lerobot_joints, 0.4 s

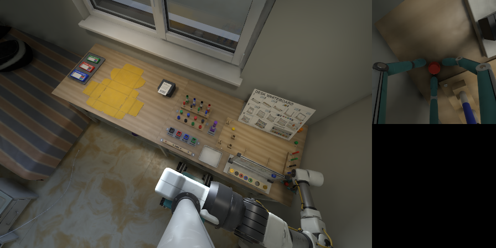R joints -4 64 -23 87 58 -69 -21, 347 -621 8, -6 -8 -99, 86 51 -9, 39, tips 0 -26 199, 23 13 200, -23 13 199. Torso joints 500. Base. Camera 24 12 1253, 33 16 -93, 42 -91 -1
{"j1.pos": -4.1, "j2.pos": 64.1, "j3.pos": -22.5, "j4.pos": 87.5, "j5.pos": 57.6, "j6.pos": -68.7, "j7.pos": -20.6, "grip.pos": 22, "thumb_x.pos": 0.0, "thumb_y.pos": -25.6, "thumb_z.pos": 199.4, "index_x.pos": 22.5, "index_y.pos": 12.6, "index_z.pos": 199.8, "middle_x.pos": -22.7, "middle_y.pos": 13.0, "middle_z.pos": 199.5, "t1.pos": 500.1, "forward.pos": 0.0, "left.pos": 0.0, "turn_left.pos": 0.0}

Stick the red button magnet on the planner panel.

{"j1.pos": -3.9, "j2.pos": 63.9, "j3.pos": -22.7, "j4.pos": 87.3, "j5.pos": 57.4, "j6.pos": -68.7, "j7.pos": -20.6, "grip.pos": 16, "thumb_x.pos": 0.0, "thumb_y.pos": -19.0, "thumb_z.pos": 199.4, "index_x.pos": 16.5, "index_y.pos": 9.1, "index_z.pos": 199.7, "middle_x.pos": -18.5, "middle_y.pos": 11.0, "middle_z.pos": 199.5, "t1.pos": 500.0, "forward.pos": 0.0, "left.pos": -0.1, "turn_left.pos": 0.0}
